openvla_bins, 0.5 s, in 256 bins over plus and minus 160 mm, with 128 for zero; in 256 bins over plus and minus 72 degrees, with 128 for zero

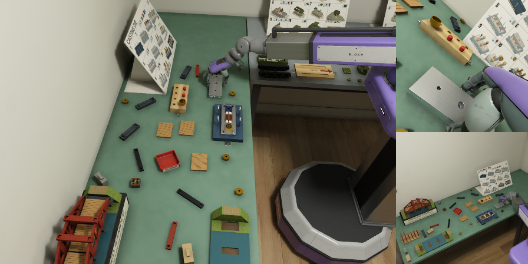R 83 -224 1475, -1 66 75, -100 -6 4, 53, tips 15 14 122, 24 82 123, 6 82 123, -8 31 75, -17 31 66. Base. Camera 975, 2 -66 -75

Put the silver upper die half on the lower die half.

131 113 86 128 128 128 105 128 128 128 128 127 128 128 128 128 128 127 124 128 127 123 128 128 128
